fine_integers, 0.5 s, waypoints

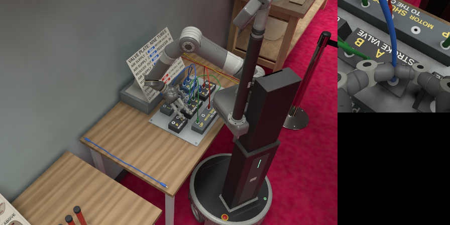R 309 236 933, -36 -67 -65, -88 47 0, 0, tips 0 -11 158, 30 94 177, 0 8 160, -30 94 177. Base. Camera -870 907 2344, 61 -28 -74, -42 -91 0
30936,23572,93340,12044,-20155,5529,0,0,-1073,15765,3034,9375,17654,0,837,15976,-3034,9364,17672,0,0,0

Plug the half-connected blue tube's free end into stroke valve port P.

31301,24499,92785,12087,-20110,5496,0,0,688,14608,3034,9369,17641,0,-1874,14005,-3034,9318,17690,3,0,0
